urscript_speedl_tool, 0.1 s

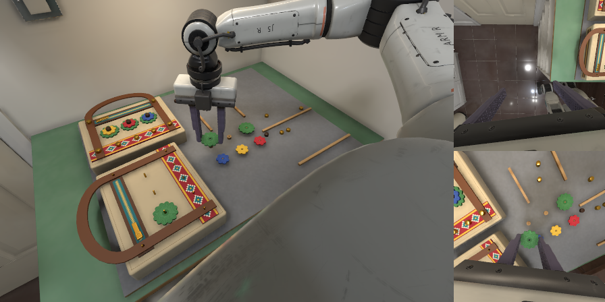R -44 406 412, 0 100 1, 99 0 -12, 46. L -430 242 -44, 0 100 0, 75 0 66, 128. Base. Head -41 48. Camera 489, 0 75 67, 100 0 0

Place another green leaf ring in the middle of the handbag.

speedl(in_tool([-0.172, -0.135, -0.048, -0.01, -0.01, -1.23]), a=5) # right
rq_move(182) # right
speedl(in_tool([0.000, 0.000, 0.000, 0.00, 0.00, 0.00]), a=5) # left
rq_move(0) # left
set_base([0.000, 0.000, 0.00])
set_head([0.00, 0.00])
